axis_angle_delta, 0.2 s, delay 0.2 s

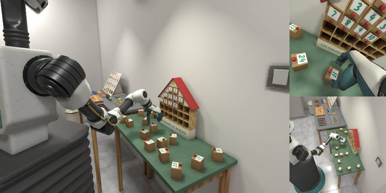R 662 -186 83, 10 10 -99, 74 -68 0, 52, tips 15 13 124, 24 81 125, 6 81 125, -10 40 66, -21 39 59. Base. Camera -265 -606 506, 86 45 -24, 46 -89 -2

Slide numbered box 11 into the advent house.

position: -0.1 0.1 -1.4; rotation: -0.45 -0.30 0.84 0.2; gripper: 5.2; thumb: 0.0 0.0 0.0; index: 0.0 0.0 0.0; ring: 0.0 0.0 0.0; little: 0.0 0.0 0.0
base: 0.0 0.0 0.0
